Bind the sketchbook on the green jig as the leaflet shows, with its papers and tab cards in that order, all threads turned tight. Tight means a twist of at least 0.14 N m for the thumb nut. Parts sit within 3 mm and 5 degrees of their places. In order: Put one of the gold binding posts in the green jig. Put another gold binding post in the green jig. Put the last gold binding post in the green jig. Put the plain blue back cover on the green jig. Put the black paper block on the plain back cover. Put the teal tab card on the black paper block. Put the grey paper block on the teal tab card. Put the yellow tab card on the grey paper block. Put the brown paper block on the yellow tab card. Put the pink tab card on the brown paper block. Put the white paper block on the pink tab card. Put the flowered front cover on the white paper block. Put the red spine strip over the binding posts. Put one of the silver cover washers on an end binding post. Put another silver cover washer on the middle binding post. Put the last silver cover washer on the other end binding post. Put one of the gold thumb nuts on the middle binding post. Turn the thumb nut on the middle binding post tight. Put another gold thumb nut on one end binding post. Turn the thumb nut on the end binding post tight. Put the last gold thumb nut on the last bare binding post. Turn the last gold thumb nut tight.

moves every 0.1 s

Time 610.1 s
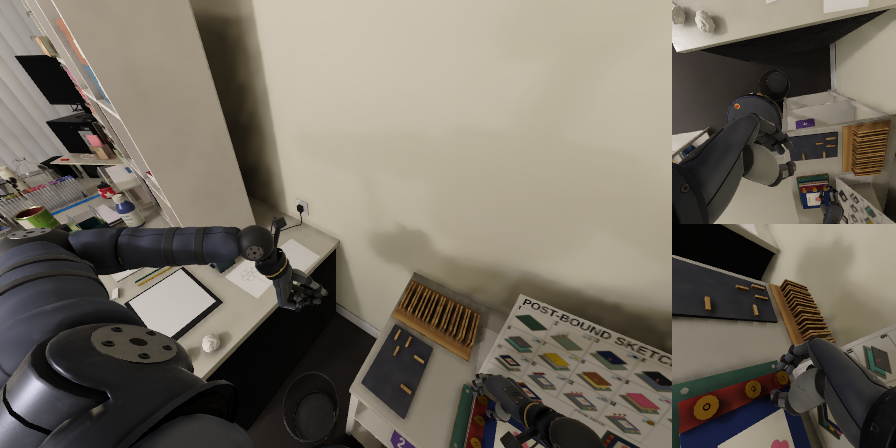C540 R599687291501600499484501599030t515524624i523569625m506569625r490541566l479539560e622597202 L489625333587549490548413495017t515469625i524438626m506437625r490460566l479461560e386565309

hold
hold
R501501499t500504500m500497501
Rt500505500m500490501
Rt500505500
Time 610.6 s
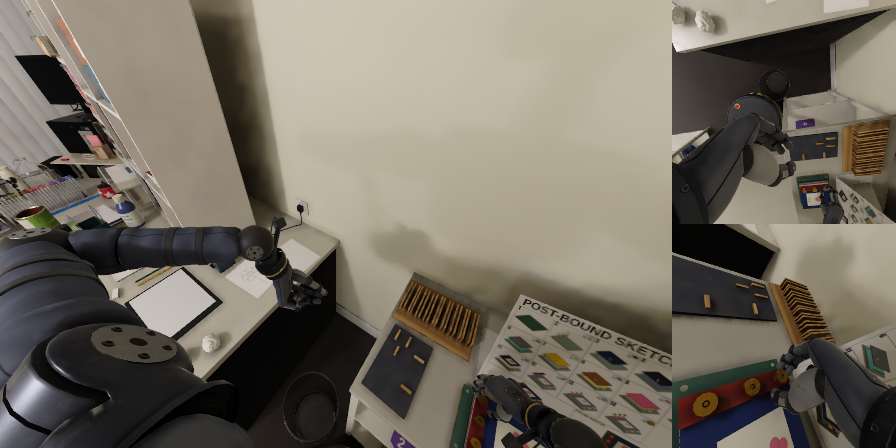C540 R600687291501600499484501599028t515526624i523569625m506569625r490541566l479539560e622597201 L489625333587549490548413495017t515469625i524438626m506437625r490460566l479461560e386565309

Rt500505500m500494500
Rt500504500m500501499
Rt500504500
R500503498499500500500t500501499i500499499m500495498
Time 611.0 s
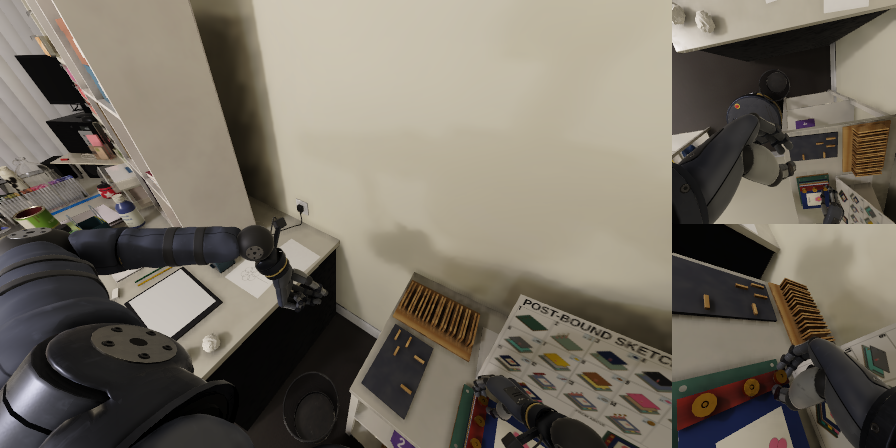C540 R600687291502600499484501599020t515532624i523569625m506566625r490541566l479539560e622597201 L489625333587549490548413495017t515469625i524438626m506437625r490460566l479461560e386565309

Rt500505498i500496499m500492498r500500498l500500498
Rt501509497i500494499m500490498r500500497l501500497
Rt501509497
Ri499495499r500500497l501501497
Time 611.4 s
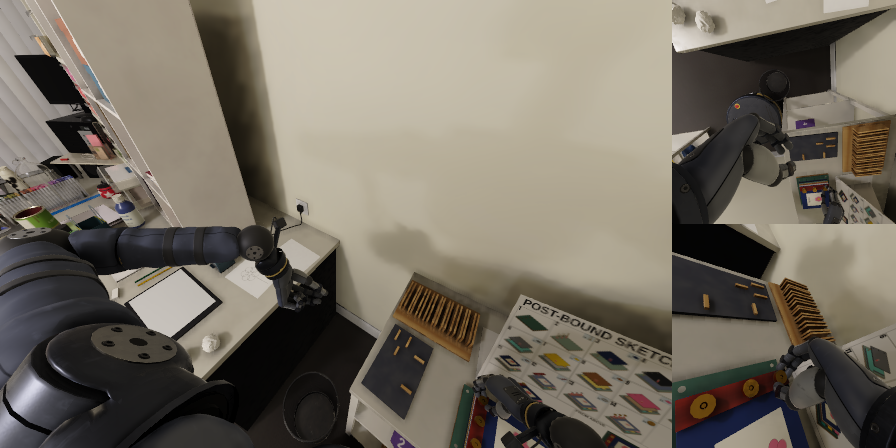C540 R600687291502600499484501599014t515536623i524567625m507562625r490541563l479539557e622597201 L489625333587549490548413495017t515469625i524438626m506437625r490460566l479461560e386565309

Rm499492498r500500497
Rl500500498
Rr499500497l500500498
R501502498m500492497l500500498
R502502499t501507498r500501497l500501498
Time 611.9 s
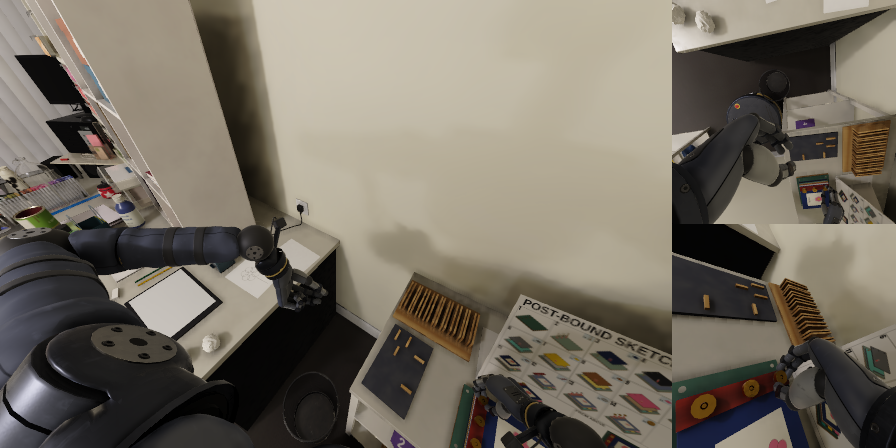C540 R600687291502600499483501599014t515536623i523567625m506562625r490540560l479540554e622597202 L489625333587549490548413495017t515469625i524438626m506437625r490460566l479461560e386565309

R501502500
R501501500
R502501501m500494498r500501498l500501498
hold
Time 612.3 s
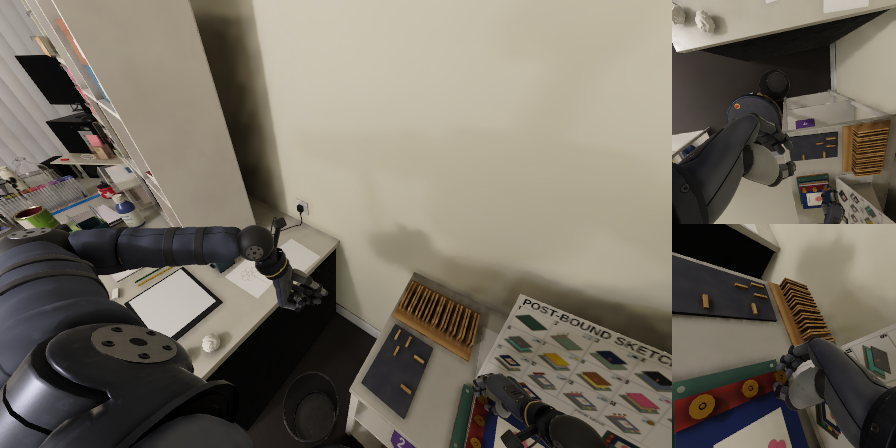C540 R600687292501600499484501599013t516535623i523566625m506561625r490542557l479541552e622597203 L489625333587549490548413495017t515469625i524438626m506437625r490460566l479461560e386565309

R501501501t500506498i500497499m500496498l500500499
Rt500502500i500499500m500499500r500500501l500500501
R501501501t500499500i500501500m500501500
Rt500498500i500503500m500503500l500500501
Rt499497500i500504500m500504500
Rt499497500i500505501m500505501
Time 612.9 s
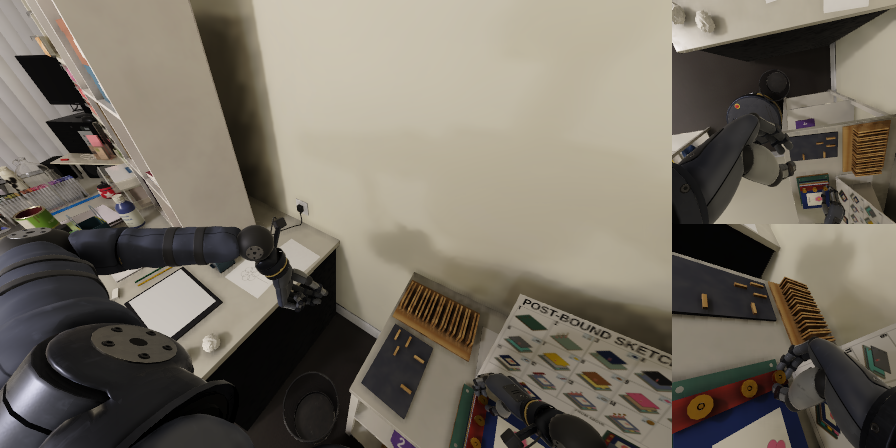C540 R600687292502600499484502599017t516533623i523567624m506562624r490542557l478541552e622597203 L489625333587549490548413495017t515469625i524438626m506437625r490460566l479461560e386565310

Rt499497500m500504501
Rt500497500m500504501
Rt500499500i500499500
Ri500496499m500504501
Rm500505501
Ri500497500
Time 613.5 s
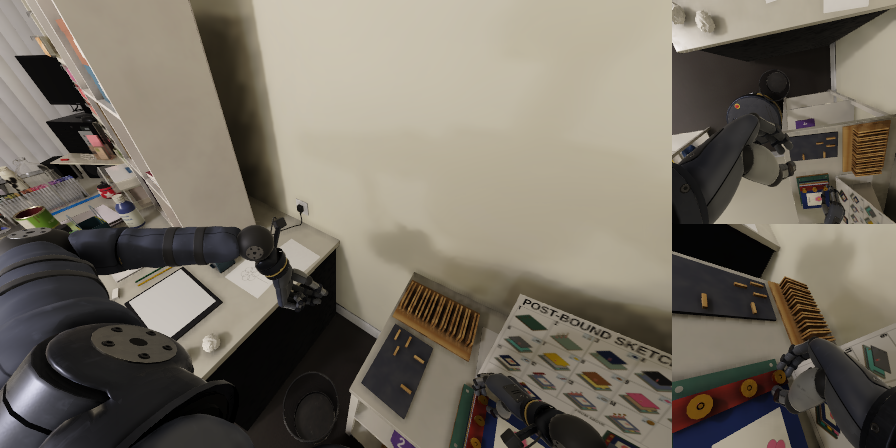C540 R600687292502600499484502599022t516530623i524569625m506565624r490542557l478541552e622597203 L489625333587549490548413495017t515469625i524438626m506437625r490460566l479461560e386565310

hold
R500501500i500498500m500504502
hold
Rm500503502
Ri499498499
R500501500500499500500t499497501i499500500r500498509l501498507
R499501500500494500500t500502500i500499500m500499500r500498508
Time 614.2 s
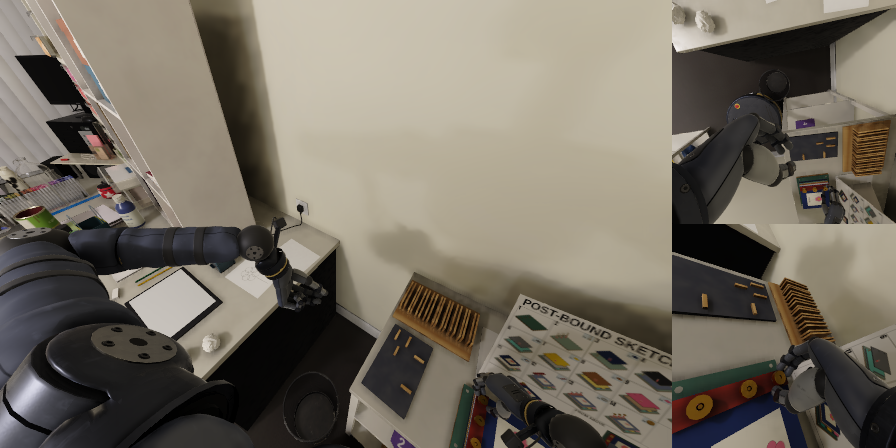C540 R600687292502600499482501598023t515528624i523567625m506566625r491540562l479540556e622597203 L489625333587549490548413495017t515469625i524438626m506437625r490460566l479461560e386565310

R499501500500489500500t500505499i500498500m500498499r499500504l501499504
R499501500500485501500t500507499i500497500r499501498l500501498
R500500500499482501500t499497501i500500501m500502501r500500501l500500501
R500499500500481501500t500494501r500500502
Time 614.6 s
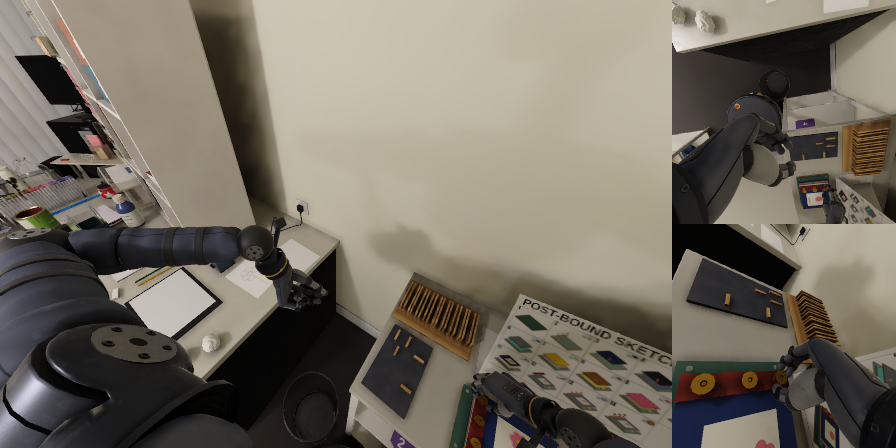C540 R600687292501600499462501593018t515532623i523566625m506564624r490541563l479540557e626591209 L489625333587549490548413495017t515469625i524438626m506437625r490460566l479461560e386565309

R500499501500481500500t499493501m501503502
R499500500500478500500t500497501m501503502r500500501e496509503
R498500500500471501500
R498500499500463501500t500501500
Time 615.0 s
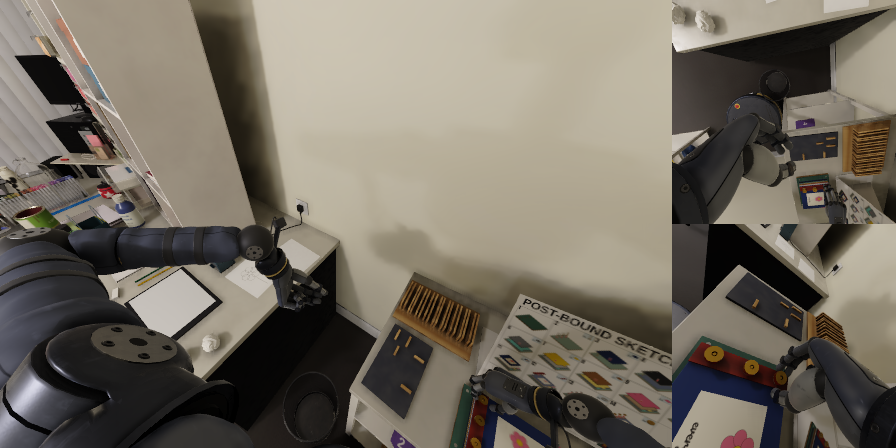C540 R600686292501600500428501569025t515526625i523567626m507566625r490540566l479539559e625592213 L489625333587549490548413495017t515469625i524438626m506437625r490460566l479461560e386565310

R498500500500454501500
R499501501499449501500
R500499502500449500500m500499500e487505546
R500499501500453499500m499499499
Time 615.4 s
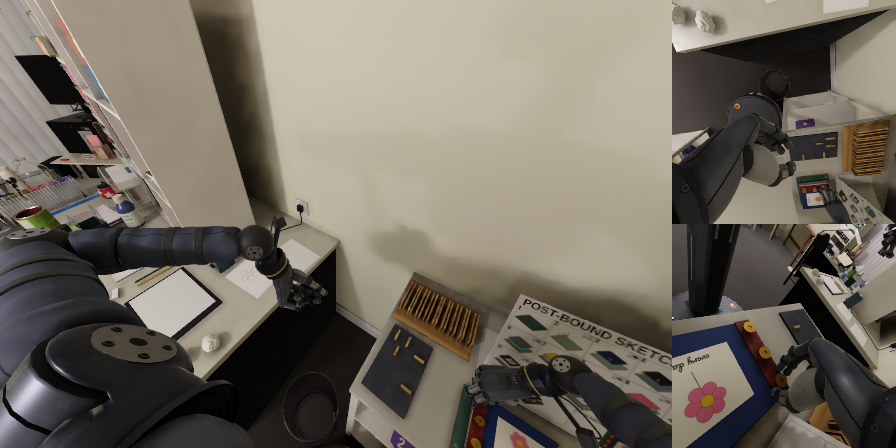C540 R599687292500600501400500502026t515527625i523569626m507567626r490540566l479539559e620597227 L489625333587549490549413495017t515469625i524438626m506437625r490460566l479461560e386565309

R501500499499465499500i500498499
R502501497499479500500t500506500i501495499m500493499
R504501496499490500500i501496499m500495500
R502500498m500495500
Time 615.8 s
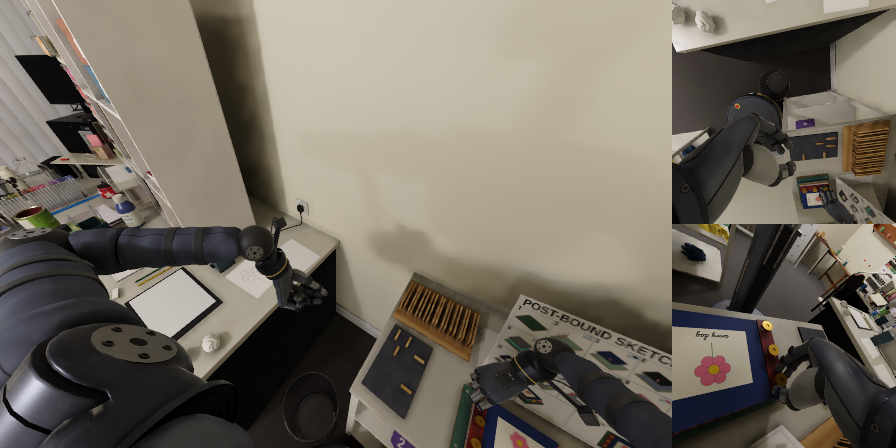C540 R599686292500600500403500475019t514531625i524566626m506563626r490540566l479539559e616597237 L489625333587549490548413495017t515469625i524438626m506437625r490460566l479461560e386565309

Rt501505500m500500499
Rt501508498i499496499m500495498
Rt502518493i499490497m500490495r500500497l500500498
Rt503525489i498486496m499485494l501500497
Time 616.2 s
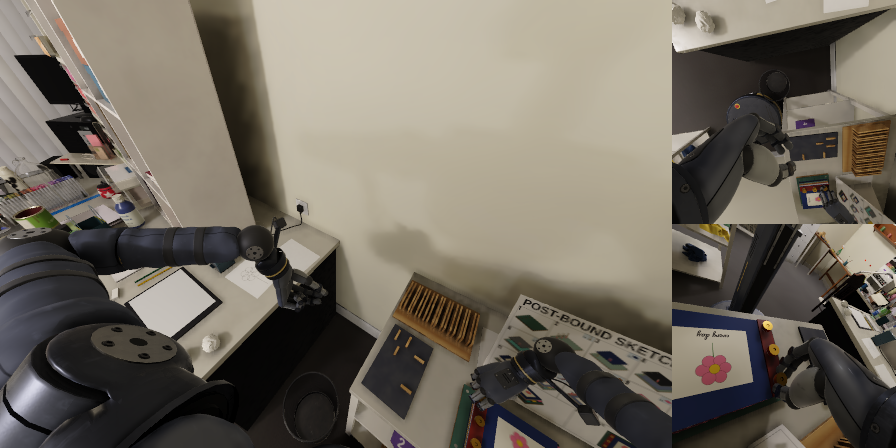C540 R599686292500600500403500475014t515534624i523563625m506563625r490540565l479539559e616597237 L489625333587549490548413495017t515469625i524438626m506437625r490460566l479461560e386565309

Rt503525489r500500497
R499500499500502500500t503526489m499485494r500500497l501501497
R499500499500509500500r500500497
R499500499500520500500i499489496l500500498
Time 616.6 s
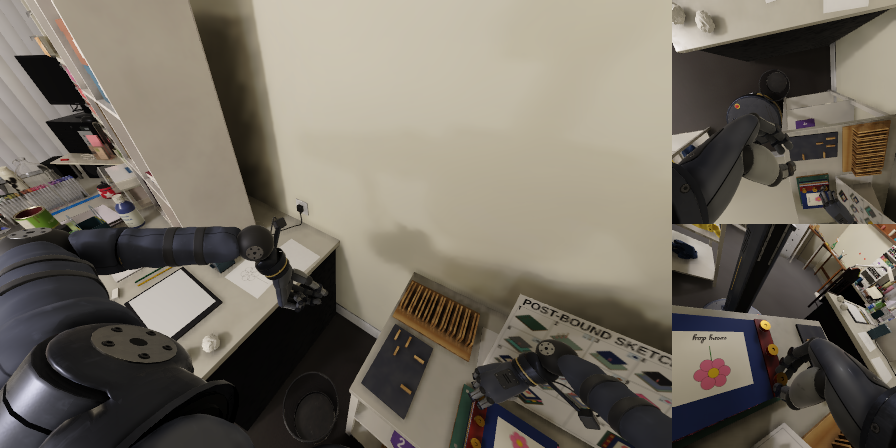C540 R599687292500600499401500484011t514535624i523562624m505561625r490540561l479540555e617597235 L489625333587549490548413495017t515469625i524438626m506437625r490460566l479461560e386565309

R499500499500532500500r500500497l500500498e512497471
R499500499501538500500
R499500500501532500500t506526489i498491497r500501497l500501498
R500500500500521500500
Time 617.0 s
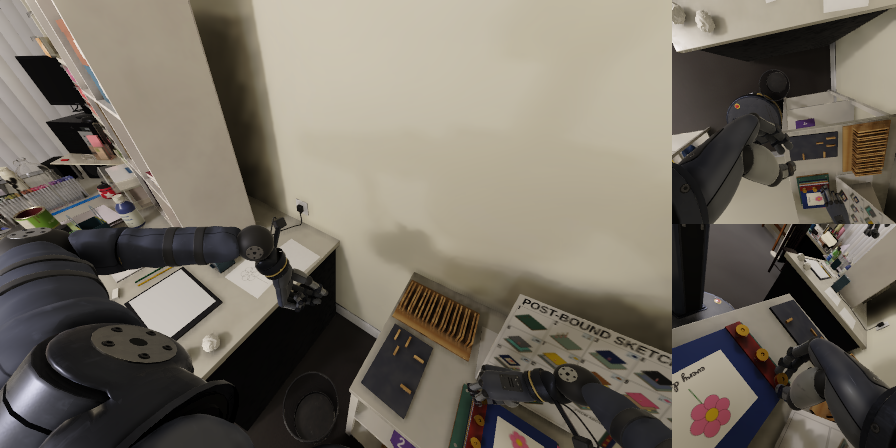C540 R599687292500600500405500531011t511535623i524560624m505561625r490541558l479540553e621596224 L489625333587549490548413494017t515469625i524438626m506437625r490460566l479461560e386565310

R500500501500510500500
Rt509526489m500485493r499501499l500501499
hold
hold
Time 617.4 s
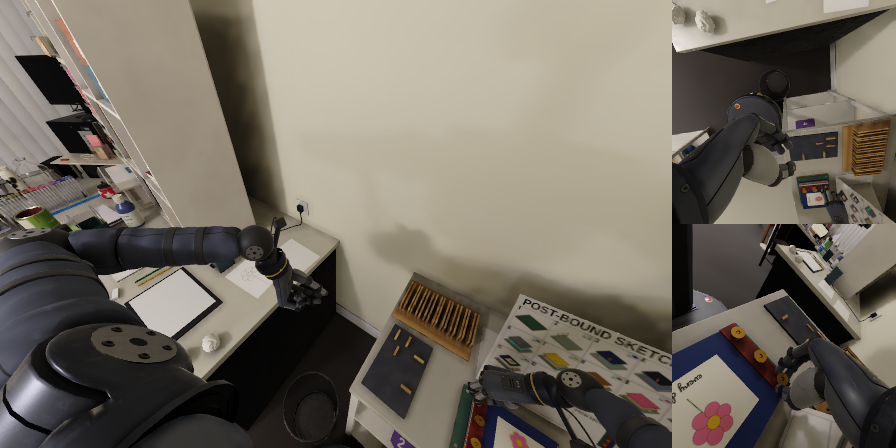C540 R599687292500600500407500536011t511535623i524560624m505561625r490542557l478541552e622596221 L489625333587549490548413495017t515469625i524438626m506437625r490460566l479461560e386565309

R500500501500499500500t506518494i498494498m500490496
R500500501500497500500t501504499i499498499m500497499
R500500501500491500500t500499500i500501500m500501500
R500500501500483500500t500498500i500502500m500502500
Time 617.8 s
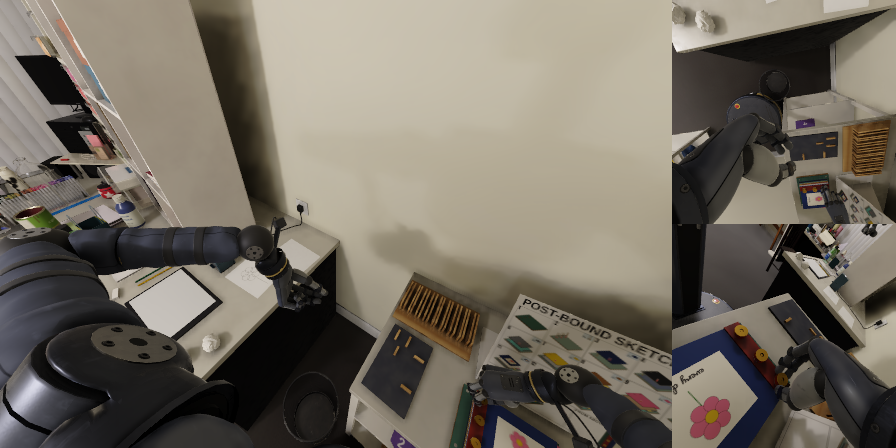C540 R599687292500600500403500526014t511533624i524561624m505562625r490542557l478542551e621596223 L489625333587549490548413495017t515469625i524438626m506437625r490460566l479461560e386565310

R500500502500472499500t500497500i500504500m500504500
R500500502500464499500m500504500e489500535
R500500500500468500500t500498500i500503500
R500500500499478500500t504504500i499499501m501495500r500499510l501498508
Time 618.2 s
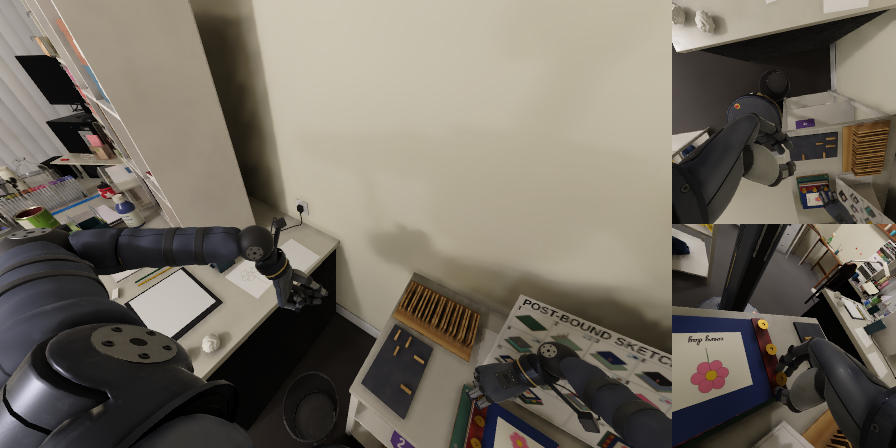C540 R599687292500600500402500480020t511530624i524565624m505566625r490541557l478541552e617597234 L489626333587549490548413495017t515469625i524438626m506437625r490460566l479461560e386565309

R500500499499489500500i499492501m501495500
Rm501495500
Rt502499500i500498500m501499499
Rt503511497i499497498m500494498r500500499
Rt504523492i498492496m499490495r500500497l500500497
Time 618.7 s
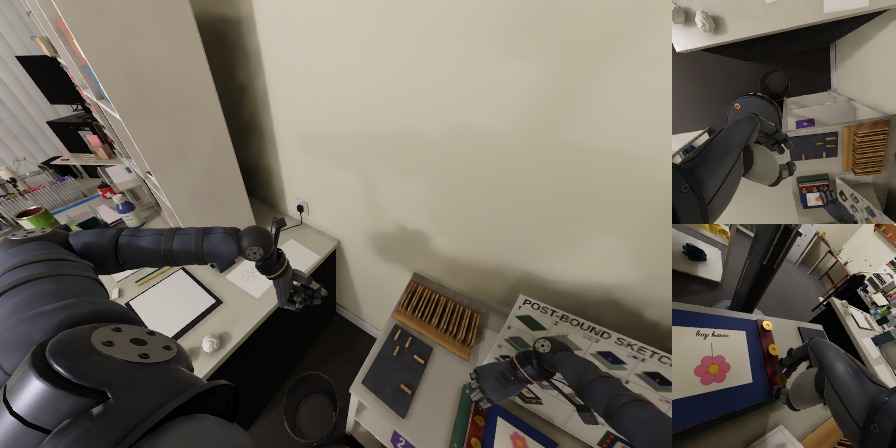C540 R599687292500600500403500475016t514531624i524562626m506562625r490541566l479539559e616597237 L489626333587549490548413495017t515469625i524438626m506437625r490460566l479461560e386565309

R501500500500501500500t504531488i498487495m499486494
R500500499500508500500t504529488m499486493r500500497
R500500499500517500500i498486495r500500497l501501498
R500500499500529500500l501501498
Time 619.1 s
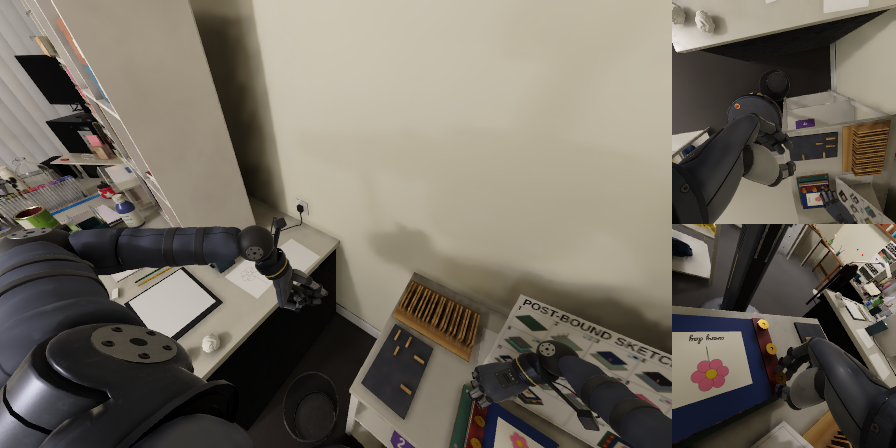C540 R599687292500600500401500487010t511536623i525562625m505559624r490540562l479540556e617597234 L489626333587549490548413495017t515469625i524438626m506437625r490460566l479461560e386565309

R500500498500538500500t508526489m500489495r500500497l501501498e514496465
R499500498501534500500
R500499499501524500500t513525489r500501497l500500498
R500499500500513500500
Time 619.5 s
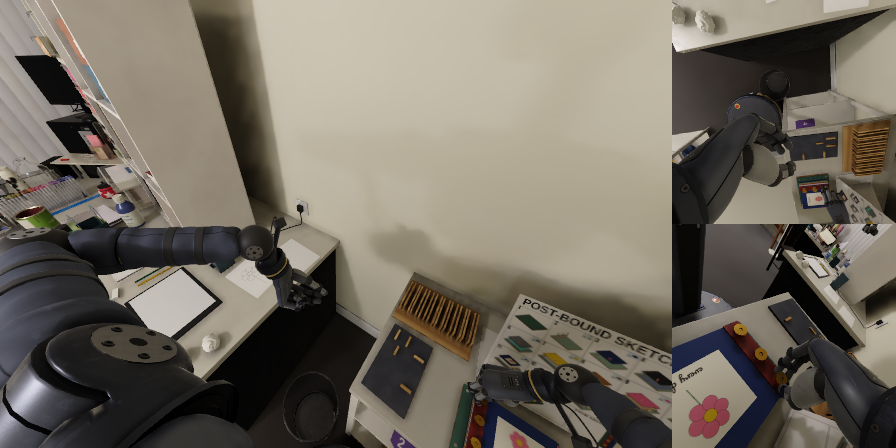C540 R599687292500600500405500532008t507537623i525561625m505559624r490541560l479541554e621596222 L489625333587549490548413495017t515469625i524438626m506437625r490460566l479461560e386565310

hold
Rt514525490i496486495r500501498l500501498
hold
Rt515525489i496485494r500501498
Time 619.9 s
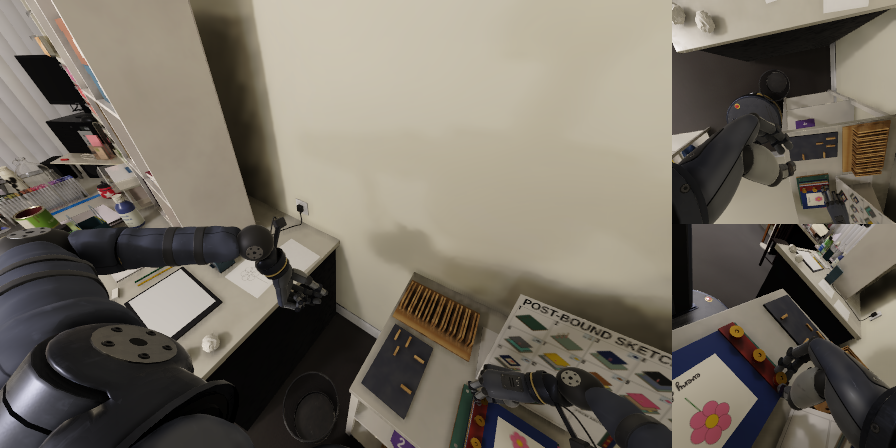C540 R599686292500600499407500536009t508536623i525561625m505559624r490542557l478541552e622596221 L489625333587549490548413495017t515469625i524438626m506437625r490460566l479461560e386565309

hold
Rt511519493i497489496m500492497r500501499
R499500499t504507498i499496499m500497499r500500501
Rt499499500i500501500m500501500
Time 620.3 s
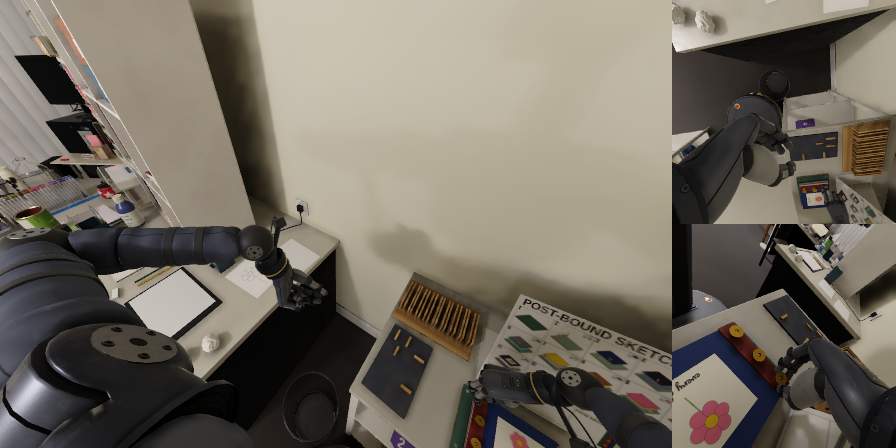C540 R599686292500600500407500536010t509536623i525561625m505559624r490542556l478542551e622596221 L489625333587549490548413495017t515469625i524438626m506437625r490460566l479461560e386565309

Rt500498500i500502500m500502500
Rt500498500i500504500m500503500
Rt501497500i500504500m500504500
Rt504493500i499505500m501507500r500498503l500499504
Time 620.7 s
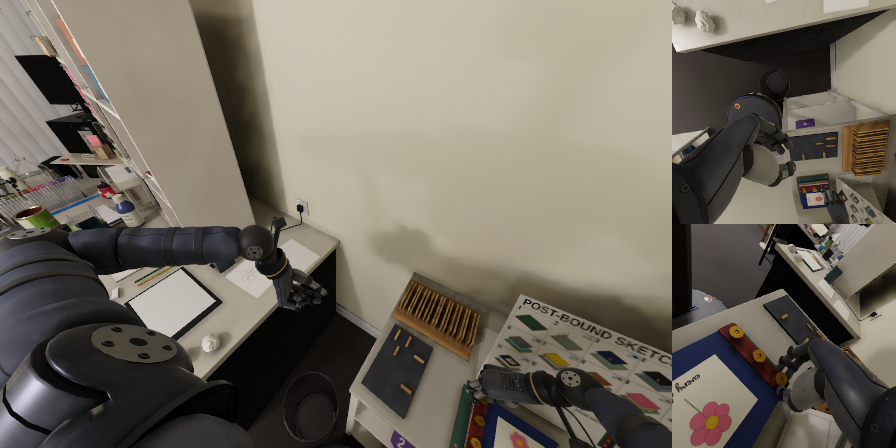C540 R599686292500600500407500536016t508532623i525565625m505563625r490542557l478542551e622596221 L489625333587549490548413495017t515469625i524438626m506437625r490460566l479461560e386565309

Rt506493501r500497504l500499503
Rt505496501i499502500m501502501r500499506l501498506
Rt503499501i500499500
R500498500t502501500r500501503l500500503
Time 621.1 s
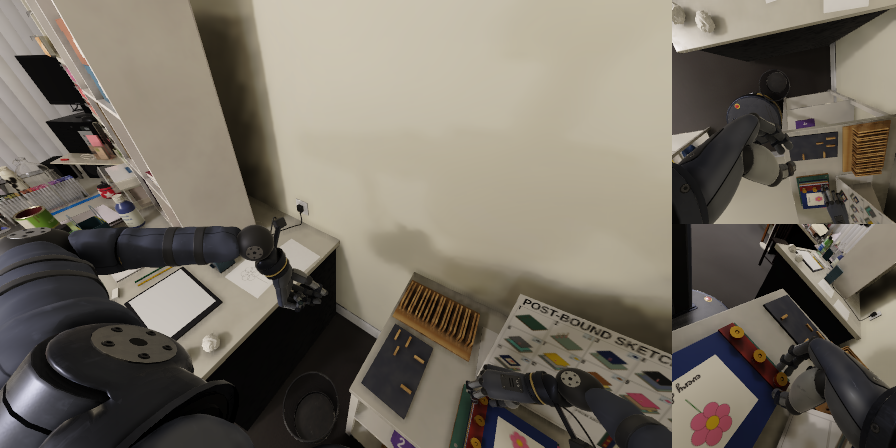C540 R599687292500600500407500536026t513526624i524568625m506567625r490540563l479539557e622596221 L489625333587549490548413495017t515469625i524438626m506437625r490460566l479461560e386565309

R500493500r500500502l500500502
R500486500r500500502
R498477499500502500500
R495470497500505500500t500495500i500505500m501505500r500500501l500500501
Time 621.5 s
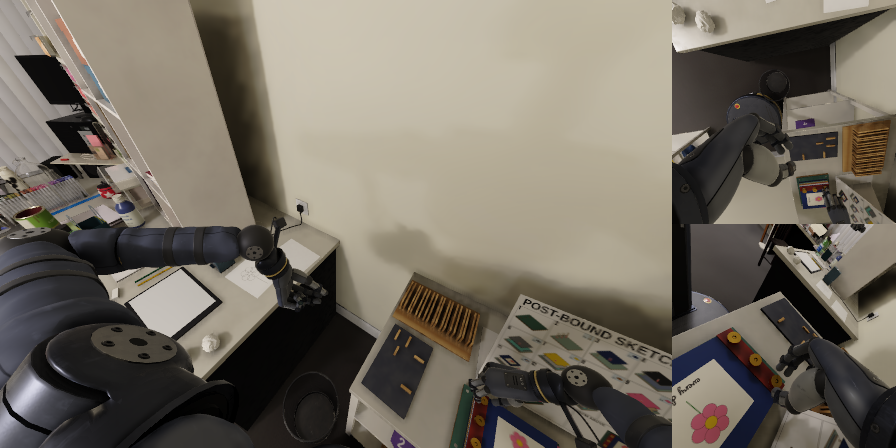C540 R599681292500600500407501537024t515527624i524567625m506567625r490540565l479539559e624593219 L489625333587549490548413495017t515469625i524438626m506437625r490460566l479461560e386565309

R489467492500512500500t500487500i500512500m501513500e513477477
R482467487500519500500
R477466483500523500500
R475466482500525500500
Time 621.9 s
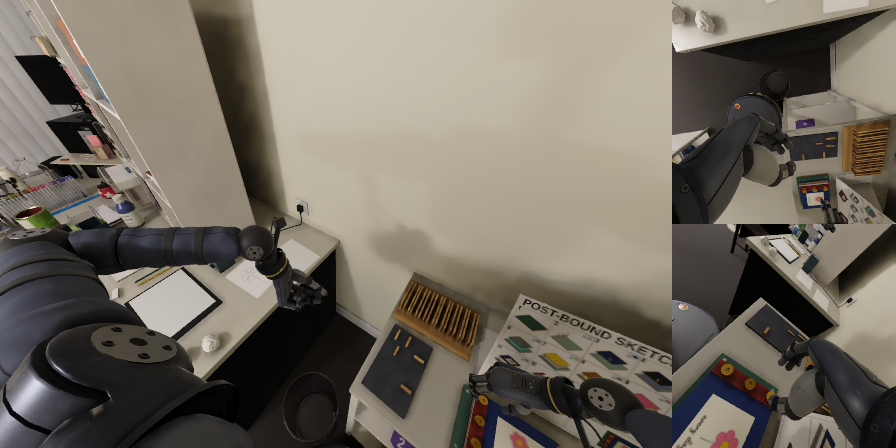C540 R593668288501600499417501556047t515516624i524578625m507578626r490540566l478539560e629582207 L489625333587549490548413495017t515469625i524438626m506437625r490460566l479461560e386565309

R476468484500523501500
R479473487500519502500
R486481491500514501500
R492489494500509500500
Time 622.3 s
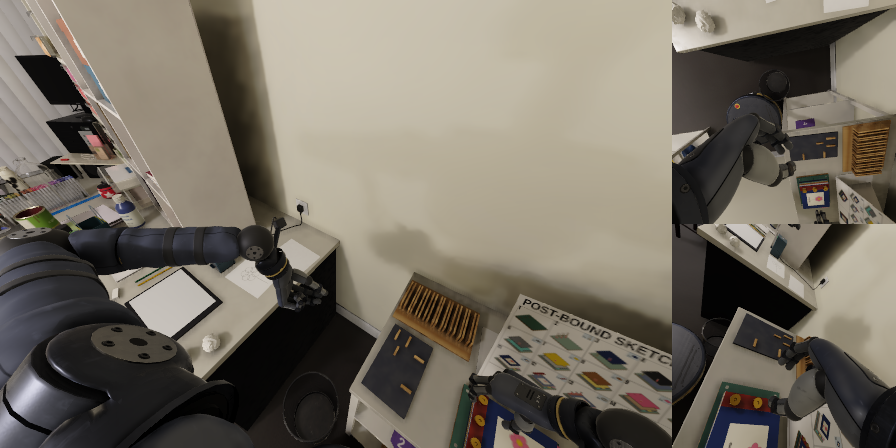C540 R584654281501600500440500580050t515514624i524579625m507579626r490540566l478539560e631576197 L489625333587549490548413495017t515469625i524438626m506437625r490460566l479461560e386565310

R496495497
hold
hold
hold
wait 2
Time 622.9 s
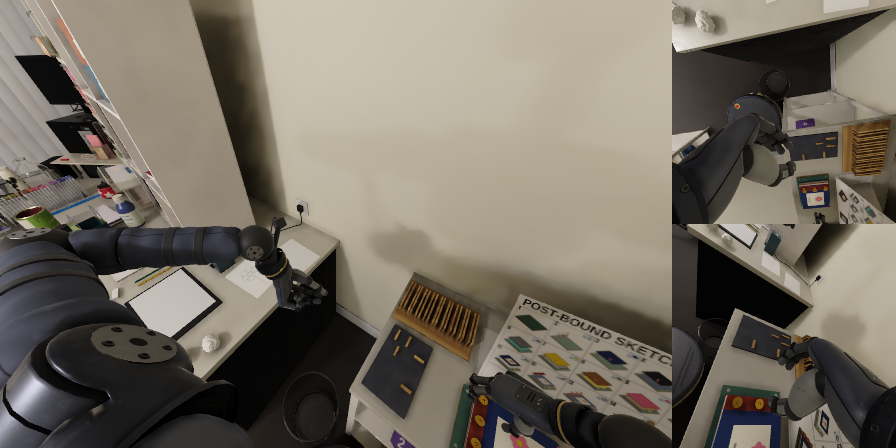C540 R582653280501600500443500582050t515514624i524579625m507579626r490540566l478539560e630575196 L489625333587549490548413495017t515469625i524438626m506437625r490460566l479461560e386565309

R500500500500501500500
hold
hold
hold
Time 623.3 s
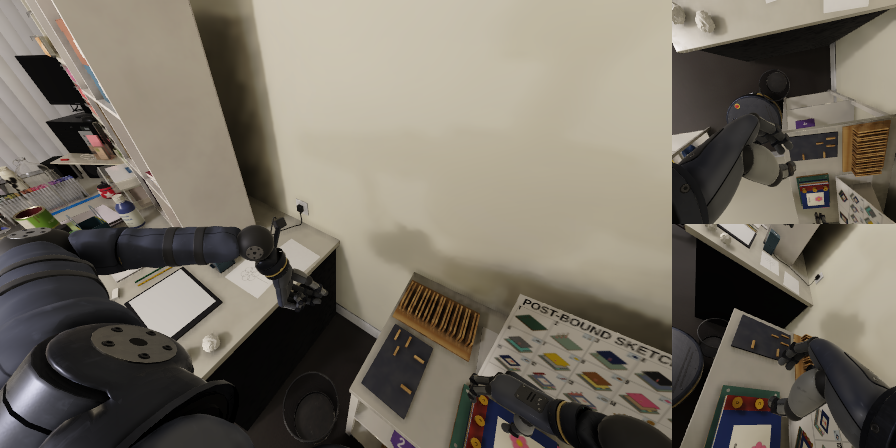C540 R582653280501600500443500582050t515514624i524579625m507579626r490540566l478539560e630575196 L489625333587549490548413495017t515469625i524438626m506437625r490460566l479461560e386565309

hold
hold
hold
hold
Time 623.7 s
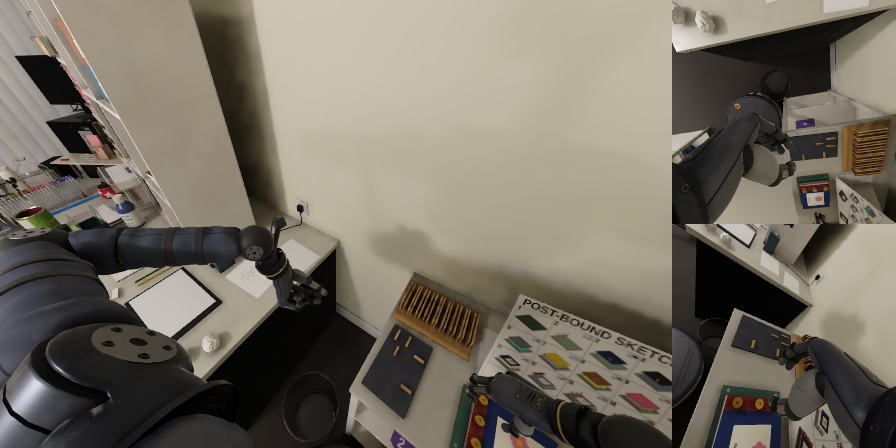C540 R582653280501600500443500582050t515514624i524579625m507579626r490540566l478539560e630575196 L489625333587549490548413495017t515469625i524438626m506437625r490460566l479461560e386565309

hold
hold
hold
hold
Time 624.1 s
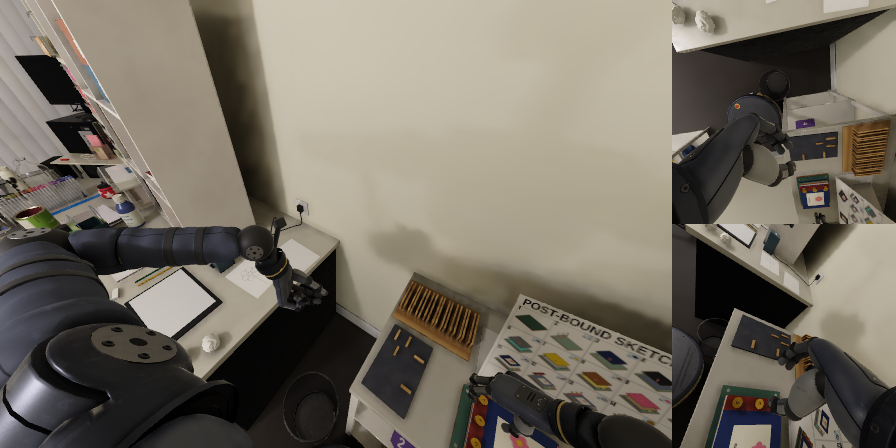C540 R582653280501600500443500582050t515514624i524579625m507579626r490540566l478539560e630575196 L489625333587549490548413495017t515469625i524438626m506437625r490460566l479461560e386565309

done
